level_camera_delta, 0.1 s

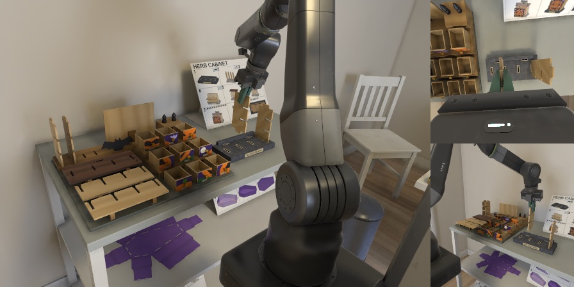R 121 336 1025, -22 94 26, 78 1 63, 4. Base. Camera 547, 3 45 89, 100 -7 0

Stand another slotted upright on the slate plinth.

R538515524500501499496 B500500500
